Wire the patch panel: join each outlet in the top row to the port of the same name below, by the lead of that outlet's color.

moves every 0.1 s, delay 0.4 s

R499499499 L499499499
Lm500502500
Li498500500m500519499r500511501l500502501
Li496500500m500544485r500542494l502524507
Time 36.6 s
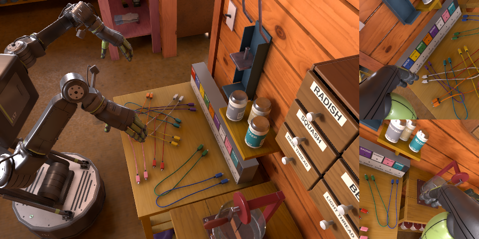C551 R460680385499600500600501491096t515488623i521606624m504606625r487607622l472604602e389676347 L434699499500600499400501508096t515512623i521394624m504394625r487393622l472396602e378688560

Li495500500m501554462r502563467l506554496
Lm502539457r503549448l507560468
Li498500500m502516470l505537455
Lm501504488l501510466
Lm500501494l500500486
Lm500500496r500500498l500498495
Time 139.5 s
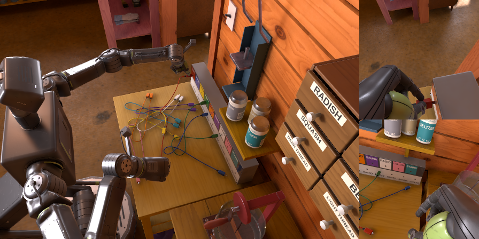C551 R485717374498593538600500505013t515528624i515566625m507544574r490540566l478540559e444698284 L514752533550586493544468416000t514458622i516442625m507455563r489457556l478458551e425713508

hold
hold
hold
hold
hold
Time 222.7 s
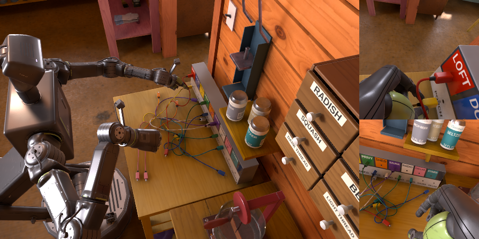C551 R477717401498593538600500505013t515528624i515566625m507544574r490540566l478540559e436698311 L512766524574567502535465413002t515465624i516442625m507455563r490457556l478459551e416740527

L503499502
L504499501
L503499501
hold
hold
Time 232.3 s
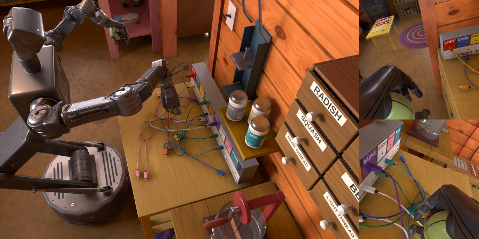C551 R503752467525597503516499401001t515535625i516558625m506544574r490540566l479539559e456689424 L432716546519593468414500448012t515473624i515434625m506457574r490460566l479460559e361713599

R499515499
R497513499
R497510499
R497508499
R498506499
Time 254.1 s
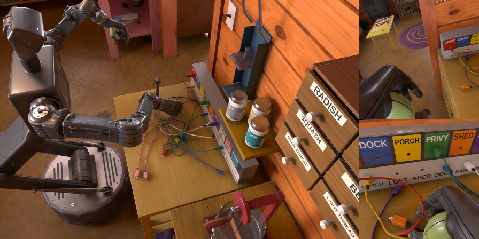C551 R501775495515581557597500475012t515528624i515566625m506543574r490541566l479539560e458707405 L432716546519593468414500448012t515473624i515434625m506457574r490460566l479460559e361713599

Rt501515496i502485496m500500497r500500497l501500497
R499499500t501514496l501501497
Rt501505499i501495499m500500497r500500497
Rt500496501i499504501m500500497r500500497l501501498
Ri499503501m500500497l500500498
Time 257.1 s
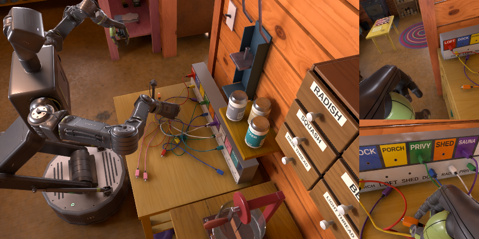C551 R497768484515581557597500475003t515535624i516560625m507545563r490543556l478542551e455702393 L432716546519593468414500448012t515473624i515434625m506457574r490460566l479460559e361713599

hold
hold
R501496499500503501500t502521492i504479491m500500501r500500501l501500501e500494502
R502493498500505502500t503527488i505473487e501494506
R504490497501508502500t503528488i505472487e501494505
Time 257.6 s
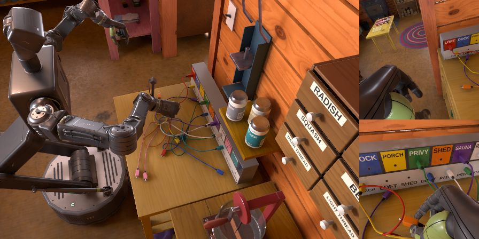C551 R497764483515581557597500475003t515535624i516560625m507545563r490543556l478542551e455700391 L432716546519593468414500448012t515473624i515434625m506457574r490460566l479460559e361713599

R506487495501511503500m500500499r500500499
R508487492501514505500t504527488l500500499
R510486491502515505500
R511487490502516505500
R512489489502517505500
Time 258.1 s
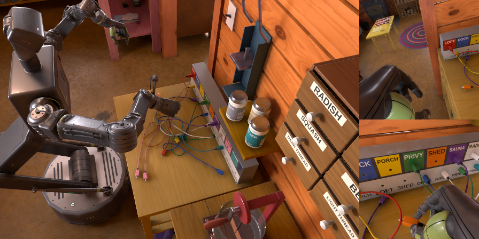C551 R498761482518581556594503466002t514536624i516559625m507545563r490543557l478542552e455698393 L432716546519593468414500448012t515473624i515434625m506457574r490460566l479460559e361713599

R513490488502517504500
R514492487503516504500
R515493486503516504500
R516495485503516504500
R516496486504516504500
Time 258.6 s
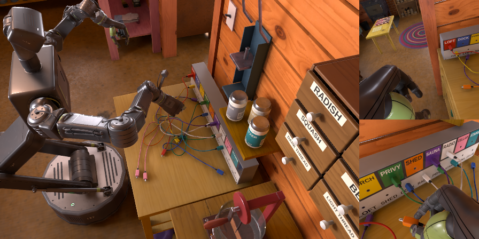C551 R505755477526581552579513440001t514536624i516559625m507545562r490543556l478542551e455694395 L432716546519593468414500448012t515473624i515434625m506457574r490460566l479460559e361713599

R517497486504517504500
R519497486504517503500
R519498487504516503500
R518499490504514502500t505527488r500501500
R517499492504512501500
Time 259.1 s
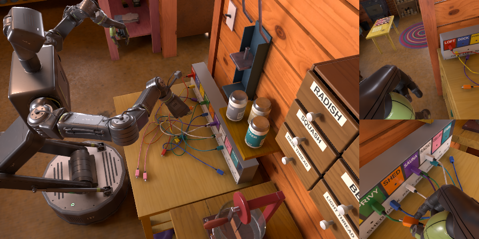C551 R514753470535580548556523420001t514536624i516559625m507545562r490543556l478542551e456694397 L432716546519593468414500448012t515473624i515434625m506457574r490460566l479460559e361713599

R515500494503510501500
R512500496502507501500
R509501497502505501500
R507501498501503500500
hold
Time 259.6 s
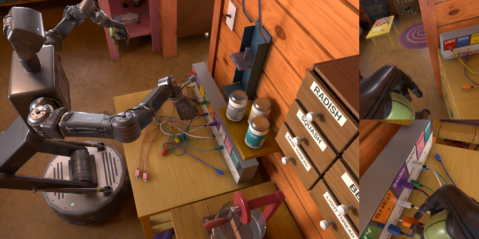C551 R524753464543579544533531411002t515536624i516559625m507545562r490543556l478542551e457696401 L432716546519593468414500448012t515473624i515434625m506457574r490460566l479460559e361713599

R500498499500501500500
hold
R500498499
R500499500
R502499502500502500500
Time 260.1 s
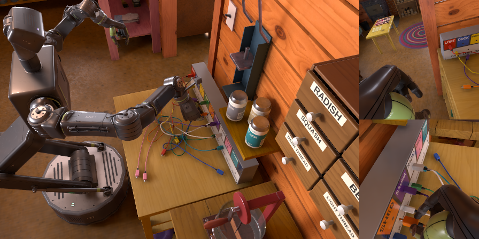C551 R529753463546578542525534409002t515536624i516559625m507545562r490543556l478542551e457698405 L432716546519593468414500448012t515473624i515434625m506457574r490460566l479460559e361713599

R503499504500503500500
R503499504500502500500
R504499502
R504499500
R503499500
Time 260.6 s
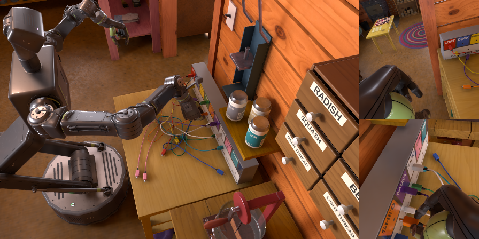C551 R530753464547578541523534409002t515536624i516559625m507545562r490543556l478542551e458698406 L432716546519593468414500448012t515473624i515434625m506457574r490460566l479460559e361713599

R502499500t506527487i505473487
R502499500
R503499500
R504499500
R503499500
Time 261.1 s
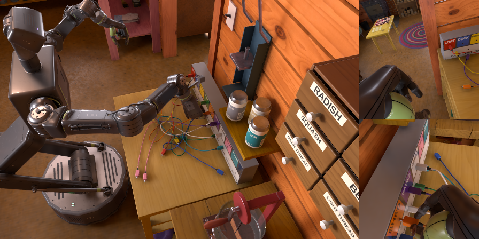C551 R532753465547578540522534408002t515536624i516559625m507545562r490543556l478542551e458698409 L432716546519593468414500448012t515473624i515434625m506457574r490460566l479460559e361713599

hold
hold
R504499502500501500500
R505498503500502501500t506529486i506470485
R506498504t507530486
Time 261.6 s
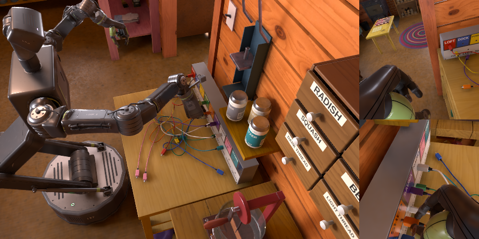C551 R533753465547579540521534408001t515536623i516560625m507545562r490543556l478542551e458698411 L432716546520593468414500448012t515473624i515434625m506457574r490460566l479460559e361713599

R507499505i506469484
R507500505501501499500
R508500506
Rt505530486
hold
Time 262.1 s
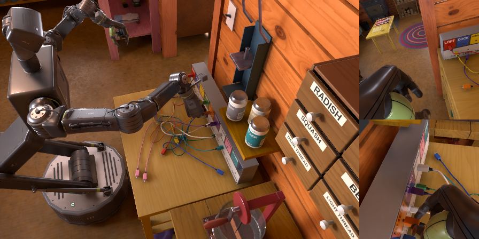C551 R533752466547580539519534408001t514537623i516560625m507545562r490543556l478542551e458698413 L432716546520593468414500448012t515473624i515434625m506457574r490460566l479460559e361713599

hold
hold
R502501502t506522491i504475489
R500499499t502508498i501491498
Rt500499500i499501500
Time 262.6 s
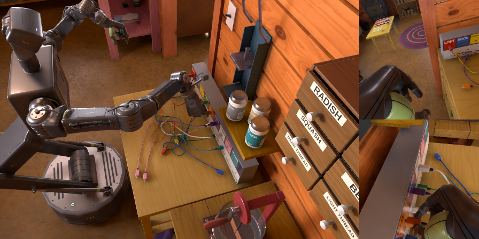C551 R534752466547579538517534408000t511538623i515561625m507545562r490543556l478542551e458699415 L432716546520593468414500448012t515473624i515434625m506457574r490460566l479460559e361713599

R500499501t500497500i497503500
R498500500i499501499
R495500498500499500500i499500499
R491501496
R488502495
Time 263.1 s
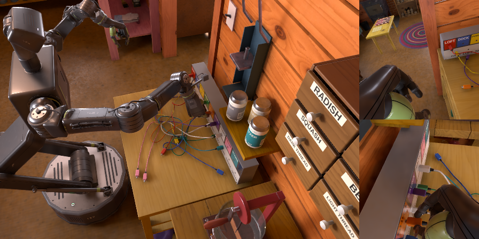C551 R535752466548579539518534408002t509537623i516563626m507545562r490543556l478542551e458698414 L432716546519593468414500448012t515473624i515434625m506457574r490460566l479460559e361713599

R489502496t505496502m499498512r500497510l501497508e499496493
R492501497t506504499i501493498m499498511r500497509
R496500498t504497501i500499500m500500509r500498508l501499507
Rt502505499i501495499m500501502r500500502l500500502
R499500499t501512496i501489496m500500497r500501498l500501498
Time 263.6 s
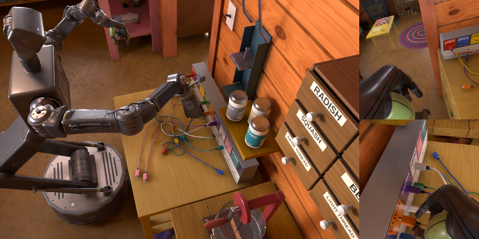C551 R531753465547579539519534408005t510535623i515564625m507545563r490543556l478541551e458698411 L432716546519593468414500448012t515473624i515434625m506457574r490460566l479460559e361713599

Rt499496501i499502501m500500501r500500501l500500501
hold
R498499500t499490503
R498500501
hold
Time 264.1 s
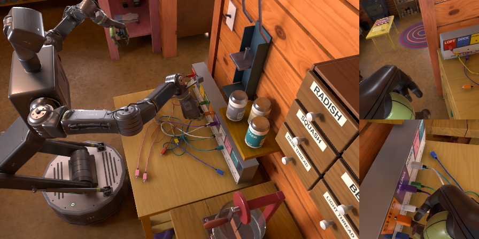C551 R529754465547579539519534408000t516541621i517555622m506543572r490541564l478539558e458697409 L432716546519593468414500448012t515473624i515434625m506457574r490460566l479460559e361713599

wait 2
R500499499t501506500i501495500
R501499500
R501498500t500503500i500498500
R501497499t500510497i501491497m500500499r500500499l500500499
R502497499t502520493i503481493m500500497r500500497l501500497
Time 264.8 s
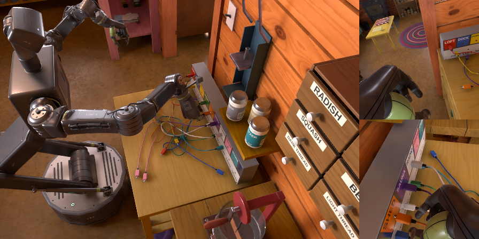C551 R529754465547579539519534408008t515530625i515563625m506543575r490540566l479539560e458697409 L432716546519593468414500448012t515473624i515434625m506457574r490460566l479460559e361713599

R503496500t503525489i505476489
R506496502t503518492i504482492m500500497r500500497l501501497
R510496503t502516493i503484492m500500497r500500497l501500497
R509497503t502511496i502487495m500500497r500500497l500500498
R507499503t503507498i502491497m500500497r500500497l500500498
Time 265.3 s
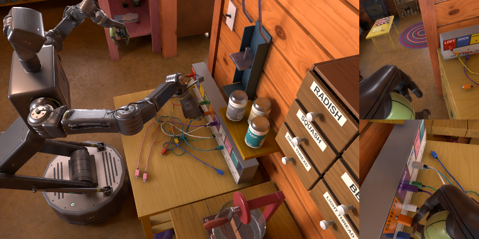C551 R530754465547579539519534408000t515542623i517554624m506544573r490540565l479539559e458697410 L432716546519593468414500448012t515473624i515434625m506457574r490460566l479460559e361713599

Rt502504499i501493498m500500497r500500497l500500498
Rt502501500i501495498m500500497l500501498
Rt502499500i501497499m500500497r500501499
R506499502t501498501m500500499r500502500l500501500
R507499503t501497501i500498500m500500502r500501501l500500502
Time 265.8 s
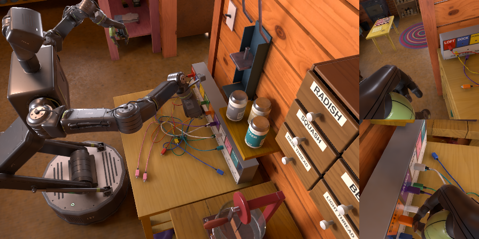C551 R531753465547580538518534408000t514544622i516555625m507544569r490540560l479539555e458697412 L432716546520593468414500448012t515473624i515434625m506457574r490460566l479460559e361713599

R508499504m500500503r500500502
R509499504i500498500m500500503r500500503l500499503
Rm500500503
Rt501497501i500498499r500500502
Rt501495501m500500502l501500501
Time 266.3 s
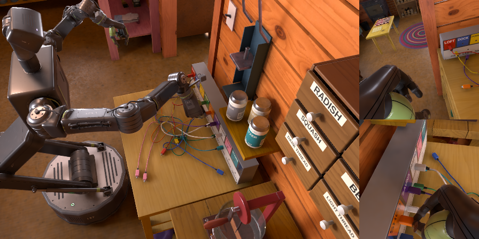C551 R532753465547580538518534408000t514544623i516556625m507544566r490541559l479541553e458697413 L432716546520593468414500448012t515473624i515434625m506457574r490460566l479460559e361713599

Rt502497501r500500502
R508499503l500500501
R504499501t502495502i500501500m500500501l500500501
R499499499t502489502i500505500m500500502r499500502l500500502
R498499498t501487501i499507500
R499498497i499507500m499500502
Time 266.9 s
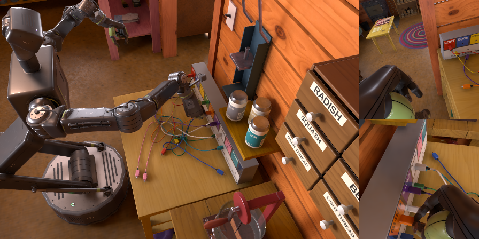C551 R532752466546580538518534408000t514543623i516557625m507544571r491541563l479540557e458698413 L431716546520593468414500448012t515473624i515434625m506457574r490460566l479460559e361713599

R499497497i500506500r500499501
Rt500498500i500503500m500500501l500499501
Ri500501500
hold
R499498499
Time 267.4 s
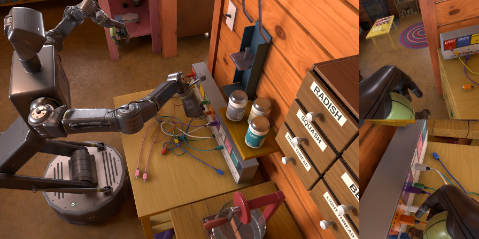C551 R532752465547579539519534408010t515529624i515565625m506544574r490541565l479540559e458697411 L433716546519593468414500448012t515473624i515434625m506457574r490460566l479460559e361713599

R497496498
R494492496
R490487493
R487482491
R482480493499497500500
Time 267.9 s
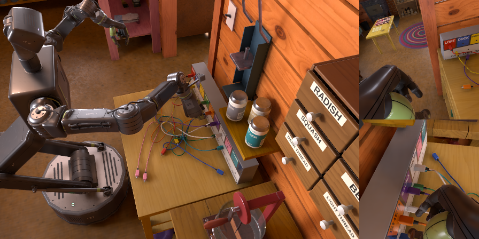C551 R531752465547579539519534408012t515528624i515566625m507544574r490540566l478539560e458697410 L432716546519593468414500448012t515473624i515434625m506457574r490460566l479460559e361713599

R478481496499494499500
R477490504498489499500
R478499513497484499500
R479503517496482498500
R479502518497482498500
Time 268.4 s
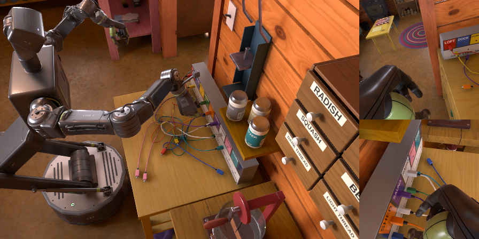C551 R524744462546579540522533408012t515528624i515566625m507544574r490540566l478539560e456692404 L432716546519593468414500448012t515473624i515434625m506457574r490460566l479460559e361713599

R479501518497482498500
R479501518497482497500
R479500518497483497500
R479500518498483497500
R479499518498482497500
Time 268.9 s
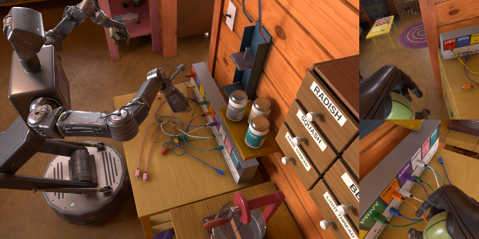C551 R513743469537580547547528416012t515528624i515566625m507544574r490540566l478539560e455690399 L432716546519593468414500448012t515473624i515434625m506457574r490460566l479460559e361713599

R480500517498482497500
R480501517499482497500e499497499
R480503516499482496500
R481505515499482496500
R483508515499482496500
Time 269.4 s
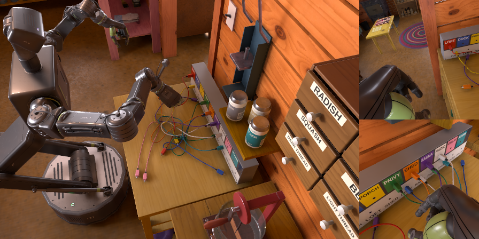C551 R500744481523581553576519437012t515528624i515566625m507544574r490540566l478539560e455690398 L432716546519593468414500448012t515473624i515434625m506457574r490460566l479460559e361713599

R484510514499482496500
R484511513500483496500
R485513512500483496500
R486515512500482496500
R487516512501482496500
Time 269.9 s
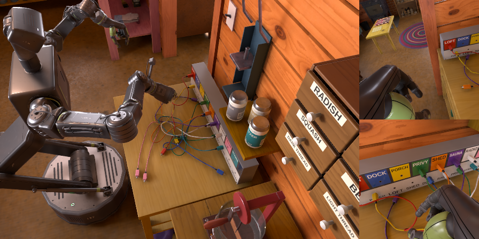C551 R490747491510582557594512467012t515528624i515566625m507544574r490540566l478539560e455690397 L432716546519593468414500448012t515473624i515434625m506457574r490460566l479460559e361713599

R487517511501483497500
R488517509501485497500
R491515507501487497500
R493511505501490498500
R495507504501493498500
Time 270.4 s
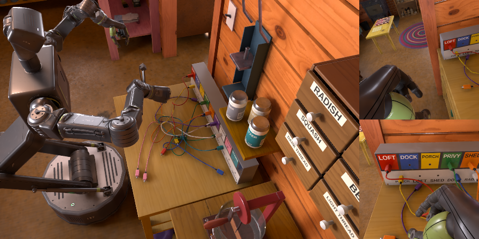C551 R482756498497581558600504499012t515528624i515566625m507544574r490540566l478539560e456696397 L432716546519593468414500448012t515473624i515434625m506457574r490460566l479460559e361713599

R497504501
R499501500500499500500
hold
R500498499
R499499499
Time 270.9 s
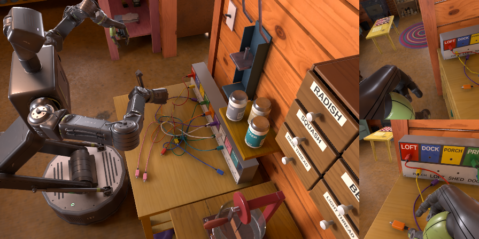C551 R478763502489581558598500519012t515528624i515566625m507544574r490540566l478539560e456701396 L432716546519593468414500448012t515473624i515434625m506457574r490460566l479460559e361713599

R499502504e501501506
R498507509e503503512
R498511513
R498512514
R498516513500501500500
R498515512
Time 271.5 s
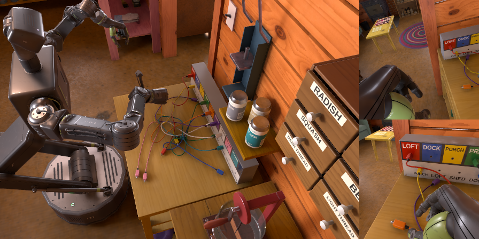C551 R478763503489581558598500519012t515528624i515566625m507544574r490540566l478539560e456702398 L432716546520593468414500448012t515473624i515434625m506457574r490460566l479460559e361714599

R498514509
R498511505
R498507502
R499504500
hold
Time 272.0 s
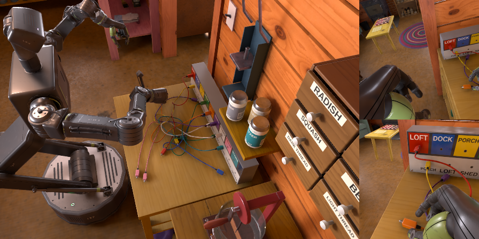C551 R477771510489581557598500518012t515528624i515566625m507544574r490540566l478539560e458707406 L432716546519593468414500448012t515473624i515434625m506457574r490460566l479460559e361713599

hold
hold
R500499499t500505500i500496500
hold
Rt500505500i500496500
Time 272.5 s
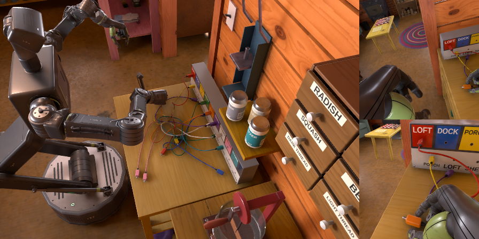C551 R476775512489581557598500518012t515528624i515566625m507544574r490540566l478539560e458711408 L432716546519593468414500448012t515473624i515434625m506457574r490460566l479460559e361713599

Rt500504500i500495500
Rt500504500
Rt500500499i500499500
Rt500505498i501494498m500500499r500500499l501501499
Rt501511496i502489496m500500497r500500497l501500497
Rt501514495i502487495l501500497
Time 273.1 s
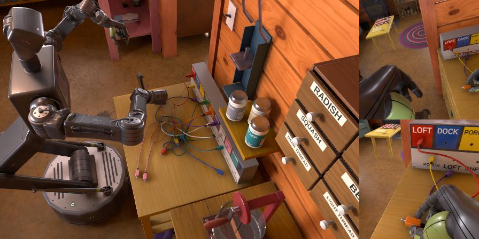C551 R477775512489581557598500518004t515534625i515561626m507544574r490540566l478539560e458711408 L432716546519593468414500448012t515473624i515434625m506457574r490460566l479460559e361713599

Rt501514496m500500497r500500497l501500497
Rm500500497r500500497l501501497
Rm500500497r500500497
Rm500500497r500500497l500500498
Rm500500497r500501497l500500498
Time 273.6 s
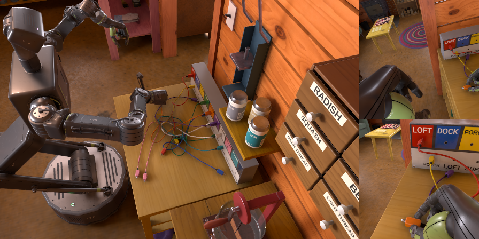C551 R477775512489581557598500518002t515535624i516560625m507544572r490540563l479539557e458711408 L432716546519593468414500448012t515473624i515434625m506457574r490460566l479460559e361713599

hold
Rm500500497r500501498l500501498
R499497499
R499494499m500500497r500501498
R500490498
R501485496m500501498r500501499l500501499
R501483495
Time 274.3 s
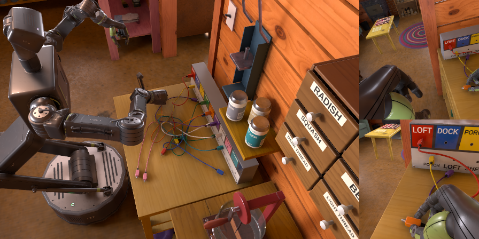C551 R477775512489581557598500518002t515535624i516560625m507544566r490541558l479540553e458711408 L432716546519593468414500448012t515473624i515434625m506457574r490460566l479460559e361713599

R500485493
R500489494t502512496r499501499
R500494496
hold
hold
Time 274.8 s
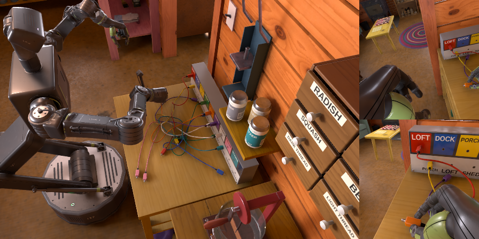C551 R477770511489581557598500518003t515535624i516560625m507545562r490542556l478541551e458707406 L432716546519593468414500448012t515473624i515434625m506457574r490460566l479460559e361713599

hold
R494497496499502500500t502520492i503480492m500499501r500500501e500494500
R487493493498504500500t503526488i505474488
R480490490496507501500t503527488r500501500
R475488487495509502500i505473487
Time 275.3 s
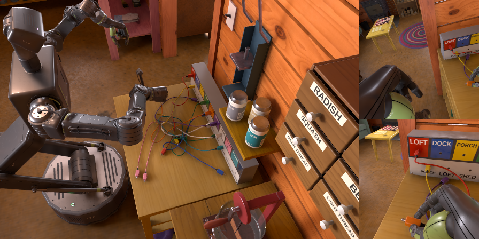C551 R477767509489581557598500518003t516535624i516560625m507545562r490543556l478542551e458705405 L432716546519593468414500448012t515473624i515434625m506457574r490460566l479460559e361713599

R469484484494510502500m500501500
R464482481492512502500
R463481479492513503500e498477514
R464481478492513504500
R465481476493513505500
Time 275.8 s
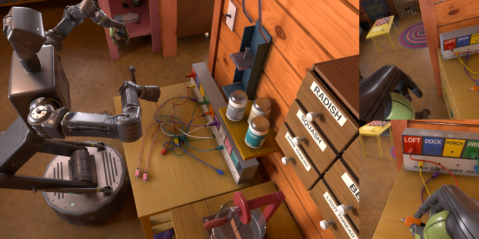C551 R468763505494584553600503506001t515536624i517560625m507544563r490543556l478542551e458701405 L432716546519593468414500448012t515473624i515434625m506457574r490460566l479460559e361713599

R466480475493513505500
R469481471494514505500
R475482468495515505500
R492487467498515505500t507526489
R510493469501516504500
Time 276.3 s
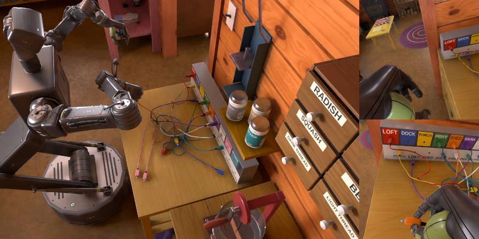C551 R451754494500590543598508484001t514537623i517560625m507545563r490543556l478542551e457690411 L432716546519593468414500448012t515473624i515434625m506457574r490460566l479460559e361713599

R527500479503517503500
R538506491504517502500e500508482
R543509499504516502500e501509489
R543509503505515501500
R542509504505515500500
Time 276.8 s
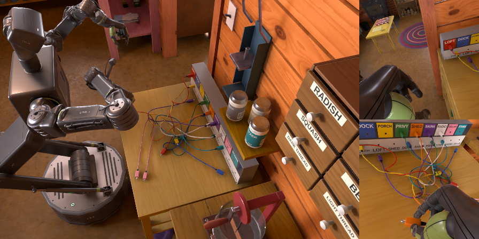C551 R445747477504592539588515454001t514537623i517560625m507545563r490543556l478542551e455685406 L432716546519593468414500448012t515473624i515434625m506457574r490460566l479460559e361714599

R542509504505515499500
R541510505505514498500
R541510507505514498500
R541510507505514498500
R540510508505514498500
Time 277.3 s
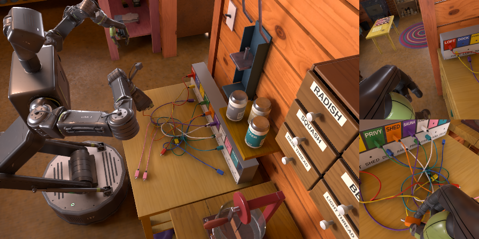C551 R469752477514589544570522432001t516536624i517560625m507545563r490543556l478542551e456691400 L432716546519593468414500448012t515473624i515434625m506457574r490460566l479460559e361713599

R540510508505513498500
R541510508505513498500
R541509509505514498500
R539509510504514497500
R534509508504512497500
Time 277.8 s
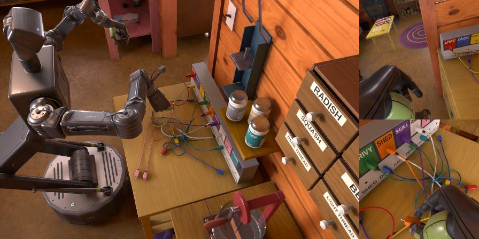C551 R492758481529584546551527418001t517536624i517560625m507545563r490543556l478542551e458697406 L432716546519593468414500448012t515473624i515434625m506457574r490460566l479460559e361713599

R529507507503510498500
R523505505503507498500
R517503504502505498500
R512502502501505499500
R508500502501503499500t502527488i504472487
